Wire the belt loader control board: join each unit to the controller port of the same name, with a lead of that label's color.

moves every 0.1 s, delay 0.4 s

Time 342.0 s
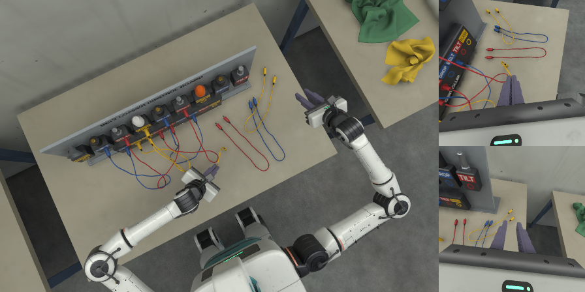C583 R575762329468571563589500545026e639741230 L495791259533584543579500439002e412723187

L491524486500497500500
L491524487500497500500
L491524487500497500500
L491523486500497500500e492514493
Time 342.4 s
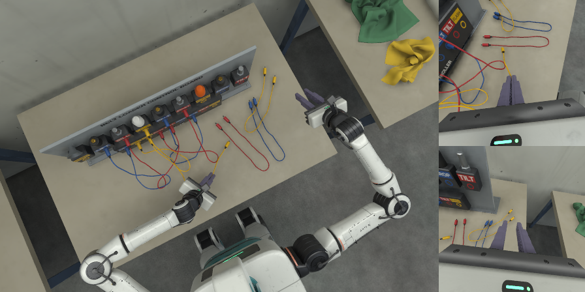C583 R575762329468571563589500545026e639741230 L491803252532583546582500443002e407728184

L492520488500497500500e492511493
L493516491500498500500
L496510495
hold
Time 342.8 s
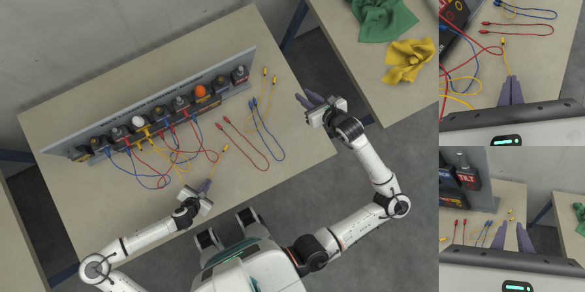C583 R575762329468571563589500545026e639741230 L487813246530583547585500447002e403735181

hold
hold
L500500500500500500524
hold
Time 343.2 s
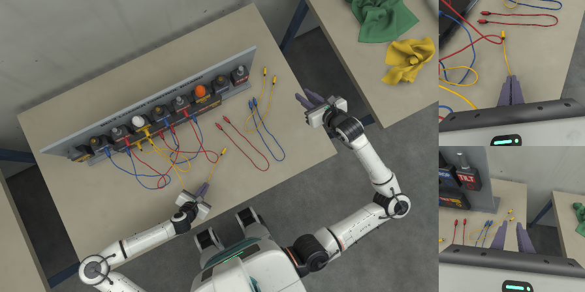C583 R575762329468571563589500545026e639741230 L485818243529583548586500448002e402738179

hold
hold
hold
hold
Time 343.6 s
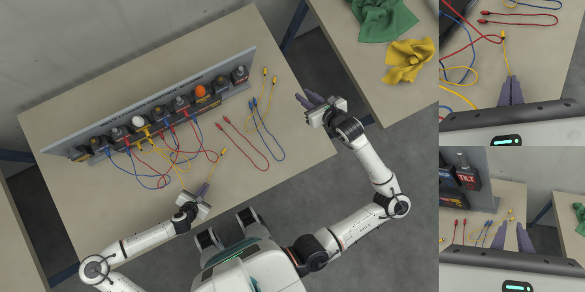C583 R575762329468571563589500545026e639741230 L485818243529583548586500448002e402738179

hold
hold
L501487502502499499500
L503476506503499498500
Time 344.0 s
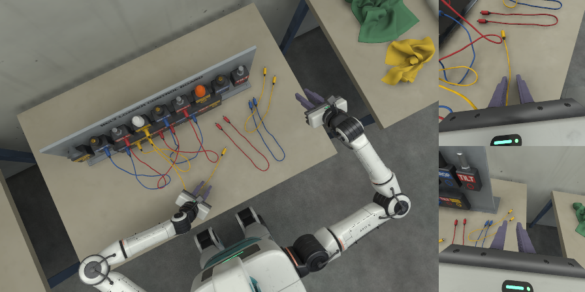C583 R575762329468571563589500545026e639741230 L485818243529583548586500448026e402738179

L509476516505498497500
L516483526506498497500e511496514
L521492533505498497500
L522497536505498497500
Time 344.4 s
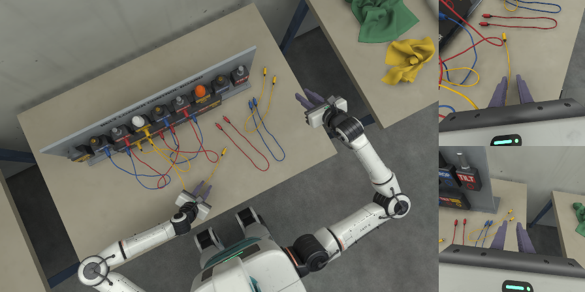C583 R575762328468571563589500545026e639741230 L486811245530581551586500449026e401736178

L522500536505498497500
L520500534505498497500
L516499528505499498500
L512499520504499498500e511506510
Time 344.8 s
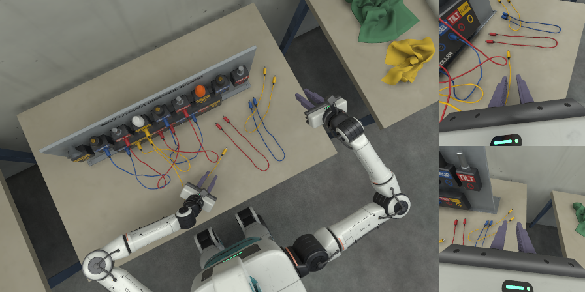C583 R575762329468571563589500545026e639741230 L494808258531576557588500452026e408737186

L506500510
hold
L500500500
hold
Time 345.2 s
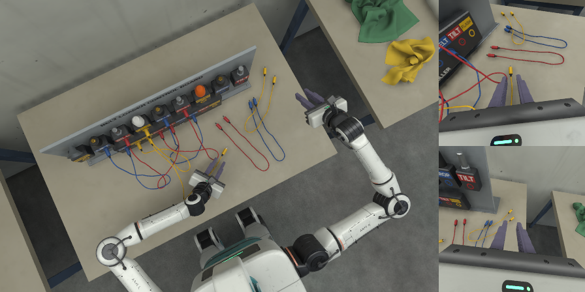C583 R575762329468571563589500545026e639741230 L501808271533571562589500454026e415741193

hold
hold
L504498510500502500500
L509497519500504500500
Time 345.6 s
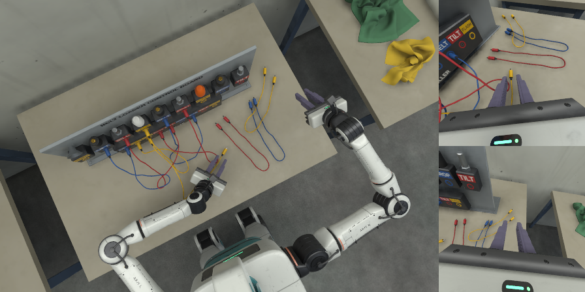C583 R575762329468571563589500545026e639741230 L501808271533571563589500454026e415742194

L509503519500504500500
L506511513
L503517508
L502519505
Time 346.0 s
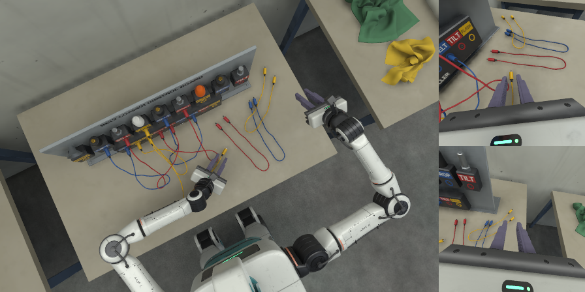C583 R575762329468571563589500545026e639741230 L503807275534571562587500451026e417741196

L500518504e505510503
L500515504
L500509502
hold
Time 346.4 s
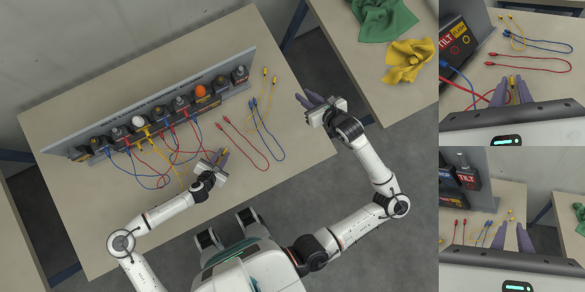C583 R575762329468571563589500545026e639741230 L505814279535571561587500450026e421745198

hold
L500500500500500500474
hold
hold
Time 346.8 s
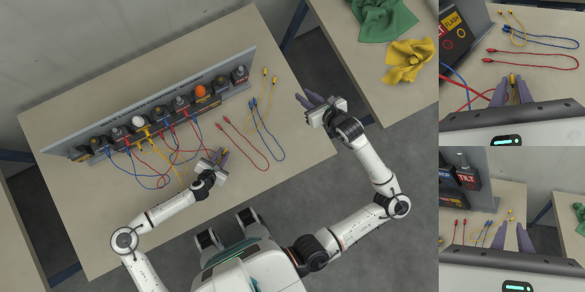C583 R575762329468571563589500545026e639741230 L505818280536571561587500450026e422747199

hold
hold
hold
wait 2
L497488495
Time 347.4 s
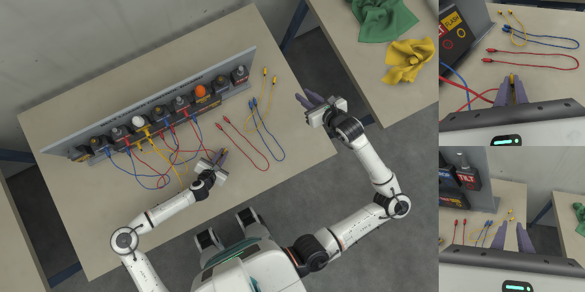C583 R575762329468571563589500545026e639741230 L505818280536571561587500450012e422747199

L493475490
L491465488500499500500
L491461490500496500500e489472491
L492455496500492500500e497468495
L493451502500489500500
L494449504499488500500
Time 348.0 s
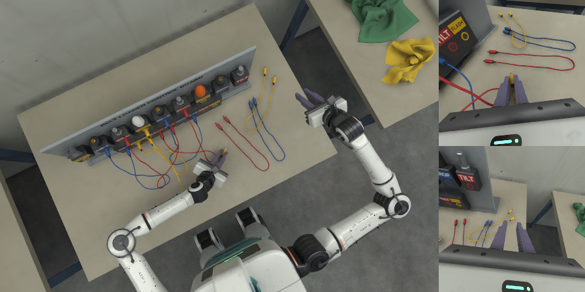C583 R575762329468571563589500545026e639741230 L503811277535571561587500450012e418742196

L493449504499487500500
L488450503500486501500e508468497
L482454501500485501500e505469493
L470464496500485500500e496476487
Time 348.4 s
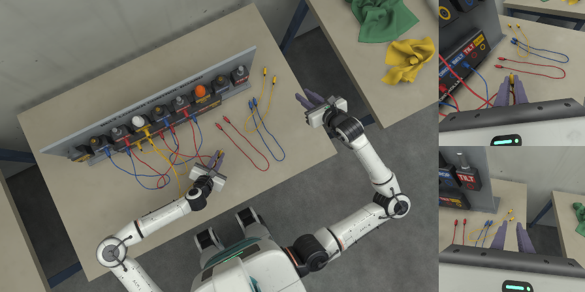C583 R575762329468571563589500545026e639741230 L499791276527570565592500462012e418729194

L458475491500485500500e486484481
L451487488500485500500e480491478
L449496487500486500500e477497476
L448500486500487500500e477500475
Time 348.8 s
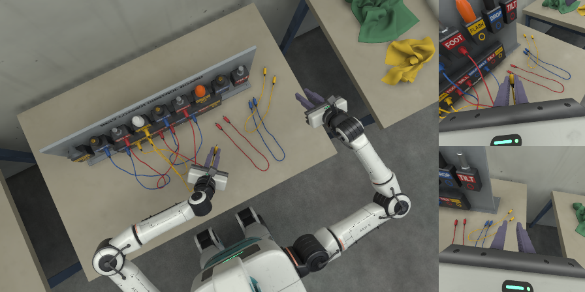C583 R575763329468571563589500545026e639741230 L493770277513571569598500482012e419717191

L448500485500487501500e478501474
L448500485500487501500e480502474
L449500485499487500500e480503473
L449500484499487500500e482503473
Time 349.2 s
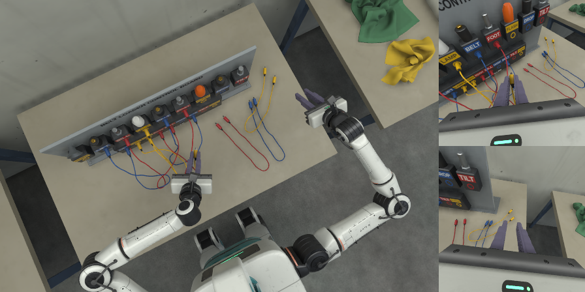C583 R575762329468571563589500545026e639741230 L469765270496571571600499506012e409715180

L449500483500487500500e484503472
L449499483500487501500
L449498483499488501500
L452498483500488500500
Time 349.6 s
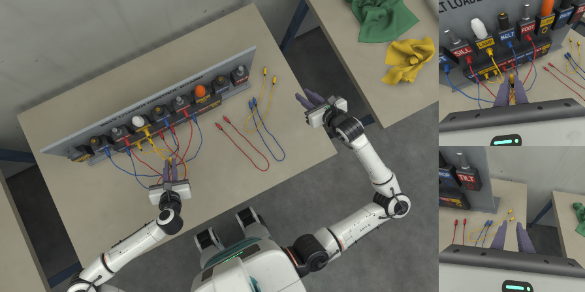C583 R575762329468571563589500545026e639741230 L449765264484571569597499523012e401716168

L455498484500488500500
L465499488500491500500e494502481
L477499492499494501500
L489499496
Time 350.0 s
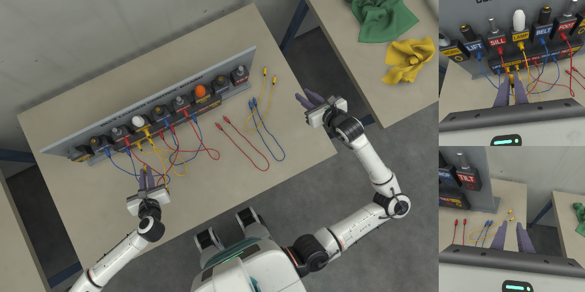C583 R575762329468571563589500545026e639741230 L427764256472571565592500540012e395719156

L496500499500499500500
hold
R500500500
hold
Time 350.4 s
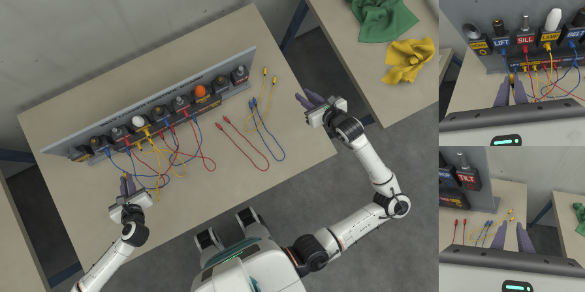C583 R575762329468571563589500545026e639741230 L414764251464571561586500551012e393719150

hold
L501500500
hold
hold
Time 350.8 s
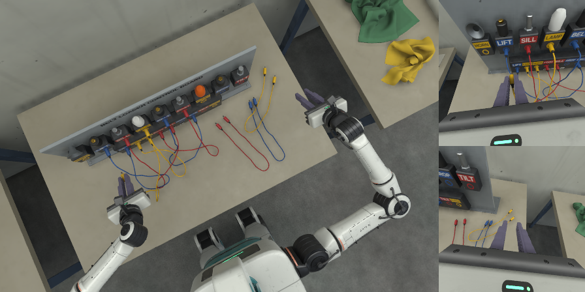C583 R575762329468571563589500545026e639741230 L413764251464571561586500551012e393720150

hold
B500500499
B500500490
B500500474
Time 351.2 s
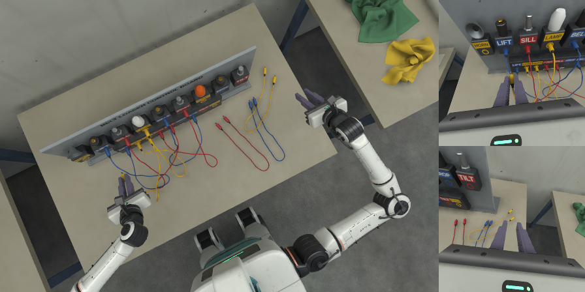C583 R575762329468571563589500545026e639741230 L414764251464571561586500551012e393720150

R502500500 L501500501 B500500460
B500500456
B500500463
B500500481
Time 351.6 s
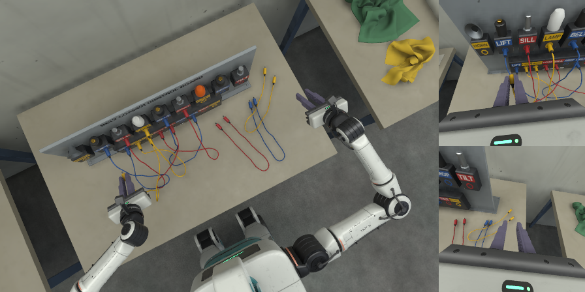C583 R578762327470571563590500544026e642741226 L416764253465571562587500549012e393720154

R498500500 L499500499
hold
hold
hold
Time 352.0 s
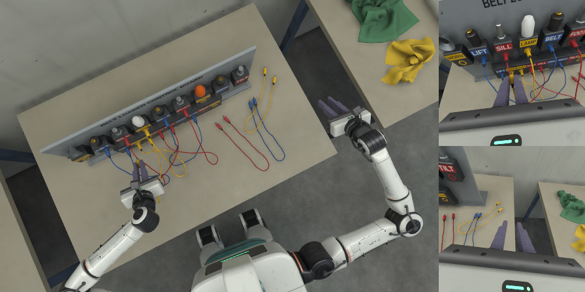C583 R599762320477571567594500533026e649741213 L429764265472571565592500539012e394720169

hold
hold
L491500491
L481500481500499500500
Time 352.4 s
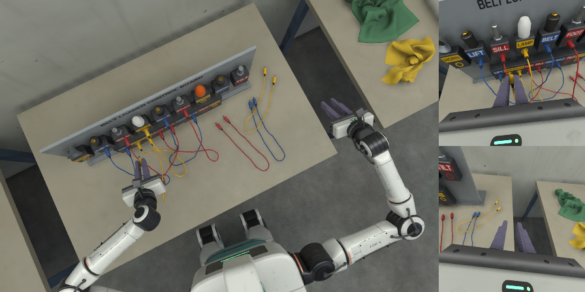C583 R599762320477571567594500533026e649741214 L428764265473571565592500539012e394720168

L472499473
L466500469500498500500
L461500470
L457499475499498500500
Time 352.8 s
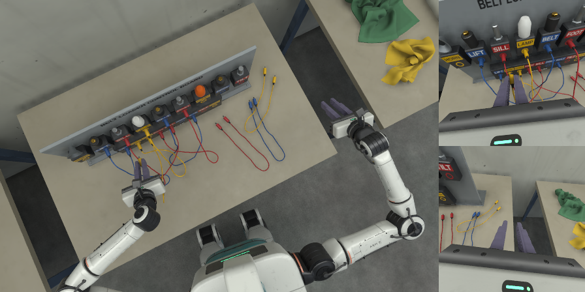C583 R599763320477571566594500533026e649741214 L426764262472571565592500539012e392722163

L454499486499497500500
L453500497
L455500510500498501500e500503492
L459500519500498501500e500497504
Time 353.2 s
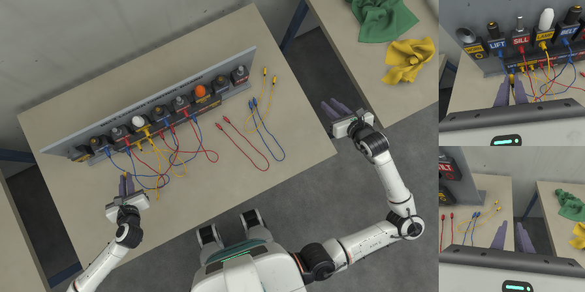C583 R599762320477571567594500533026e649741214 L410764250471570565591499541012e387730143

L469501522500498501500
L479504520
L487504518
L492504516
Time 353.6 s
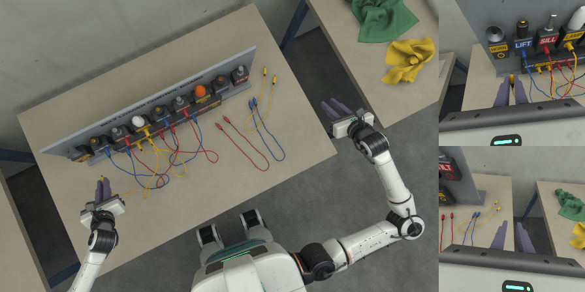C583 R599762320477571567594500533026e649741214 L391764250469571563590500544012e387732139

L496503510
hold
hold
hold
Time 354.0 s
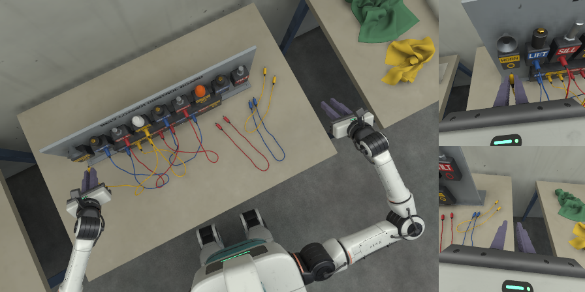C583 R599763320477571567594500533026e649741214 L382765258468571563589500545012e387731144

hold
hold
L500499499
hold
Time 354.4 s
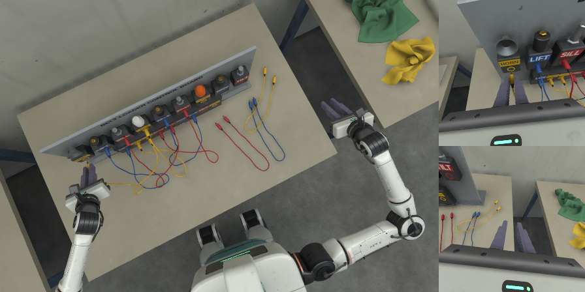C583 R599763320477571567594500533026e649741214 L381765260468571563589500545012e387731145

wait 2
L497500504
L495500509
L495501510
L496501509
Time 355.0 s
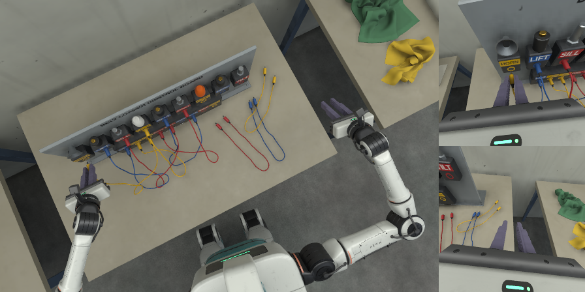C583 R599763320477571567594500533026e649741214 L381765260468571563589500545012e387731145

L496500509
L494499510
L494499510
L493500510
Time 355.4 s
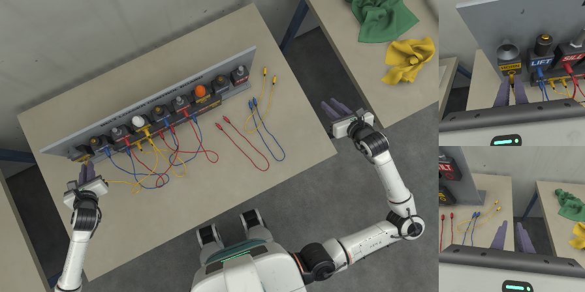C583 R599763320477571567594500533026e649741214 L379766263468571563589500545012e387730148

hold
hold
L497499503
L499499499
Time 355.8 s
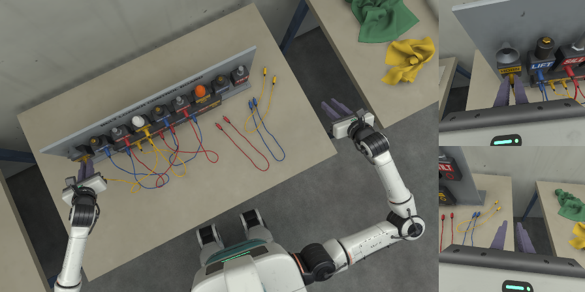C583 R599762320477571567594500533026e649741214 L379765265469572562589500545012e388730150

L499499498
hold
hold
hold
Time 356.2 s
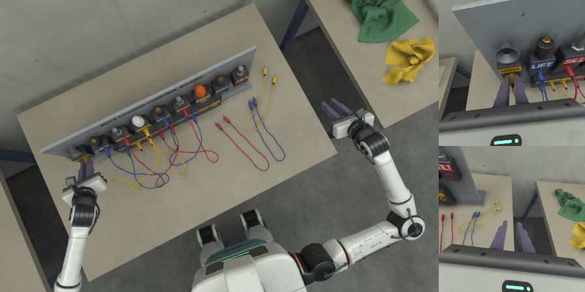C583 R599763320477571566594500533026e649741214 L379766265468571563589500545012e387730150

L499499499501499500514
hold
hold
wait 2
L501500500
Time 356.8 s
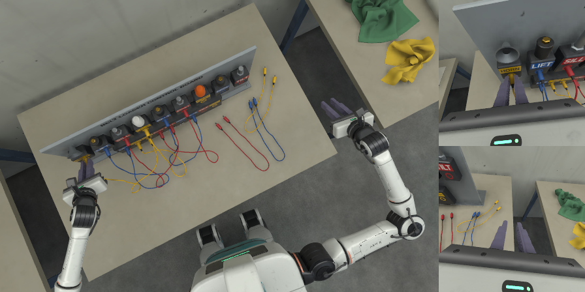C583 R599763320477571567594500533026e649741214 L379766265468571563589500545012e387730149

R493503499500499500500 L503496495
R482508496500497500500 L508487485
R470514493500496500500 L513484474e500497481
R460519492500495500500 L517489464
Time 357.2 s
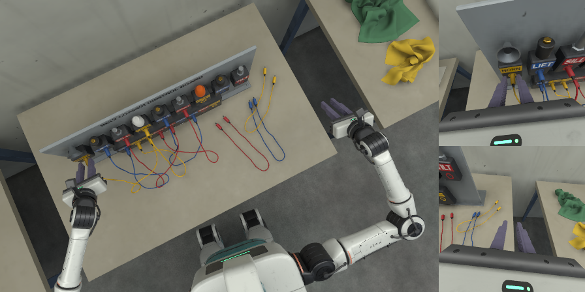C583 R599762320477571567594500533026e649741214 L378765264468570563589500546026e387730149

R454521491500494500500 L520497458
R452521490500493501500 L521505456
R453522490500493501500 L519508461
R453522490500493500500 L514506471
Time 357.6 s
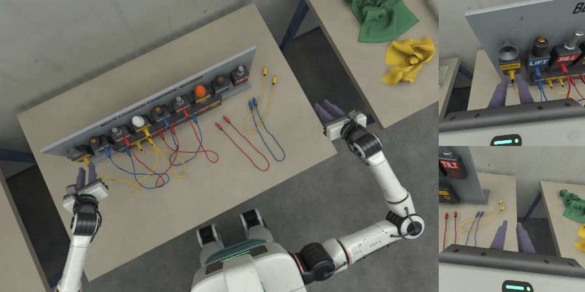C583 R589767318474571565593500537026e648741216 L383760256468570563589500546026e387731141

R453522490500493500500 L508504483
R453522490500493501500e487492520 L504503493
R453523490500493501500 L501501499
R453521490500494500500
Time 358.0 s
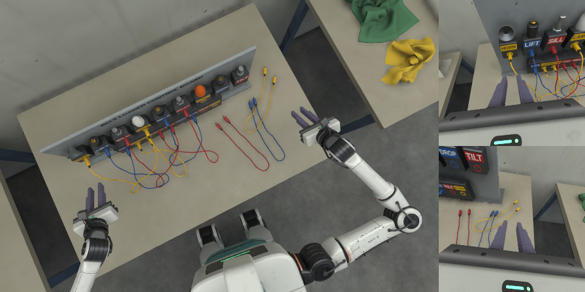C583 R569777314468571563589500546026e645739222 L392762239467570564589500546026e388737128

R453522490500494500500
R454521490500493500500
R454522490500493500500e473498527
R453522490500493501500e472499526
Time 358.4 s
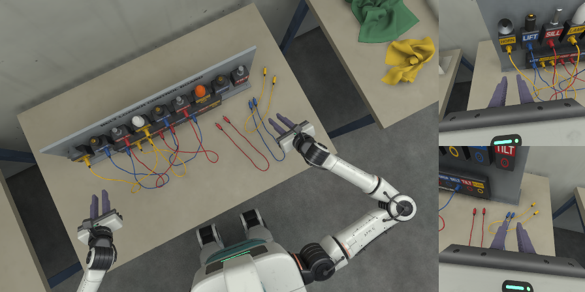C583 R545788308461571559583500556026e637736232 L393762236468570563589500546026e388737127

R454521490500493501500
R457520490500494500500
R463517492500495500500
R473513494500496500500
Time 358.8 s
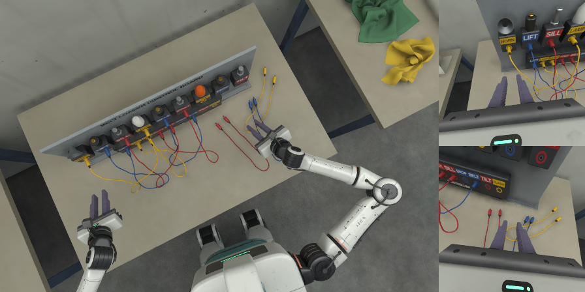C583 R527796304456571555578500563026e625736244 L393762236468570563589500546026e388737127

R484507497
R494502499500499501500
hold
R501500500
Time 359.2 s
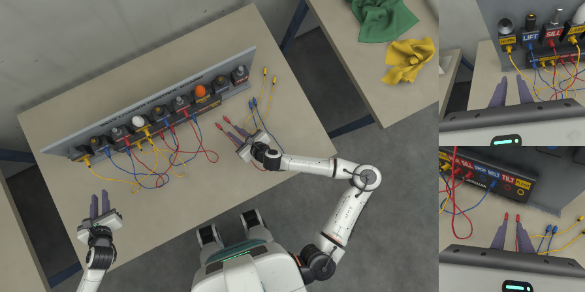C583 R510804300451571551572500569026e614739252 L393763236468570563589500546026e388737127

hold
R495504505e494498503
R487512513500501500500e482502509
R483518518
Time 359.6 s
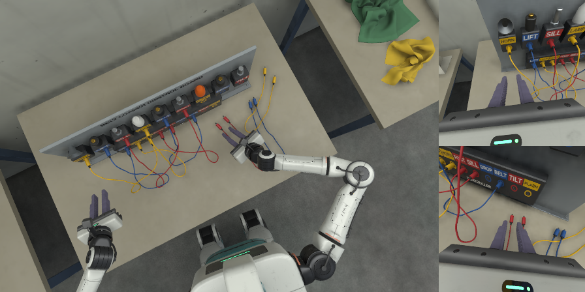C583 R507805300450571550571500570026e613740253 L393762236468570563589500546026e388737127

R483520517500501500500
R488520513
R492519508
R497514505
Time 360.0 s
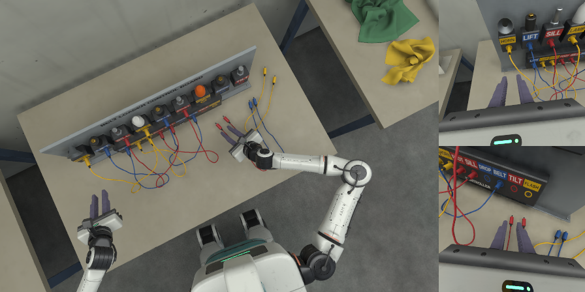C583 R503809303451571550572501570026e606741256 L393762236468570563589500546026e388737127

hold
R500501500
hold
R500500500500500500474
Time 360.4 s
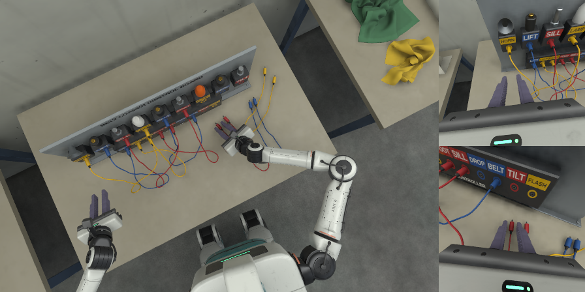C583 R499818308451571551572500569026e601746258 L393763236468570563589500546026e388737127

hold
hold
hold
hold
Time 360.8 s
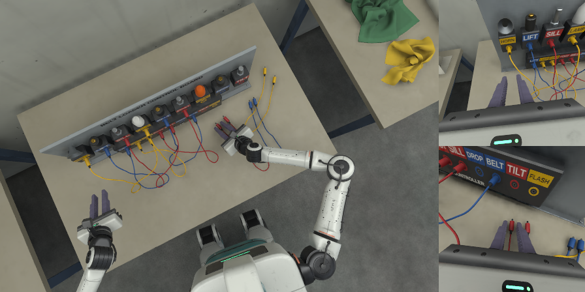C583 R499818308451571551572500569026e601746258 L393762236468570563589500546026e388737127

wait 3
R504490496
R507480492e510486497 Le501500500
R505473491500502500500
R500471493500505499500
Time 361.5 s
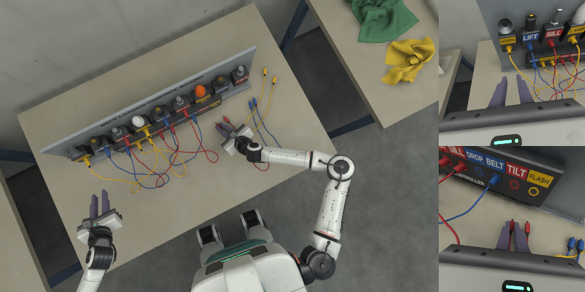C583 R499818308451571551572500569012e601746258 L393762236468570563589500546026e388737127

R491474498500509499500
R483480503500513500500
R479484507500516500500
R478486509500515500500e462491508
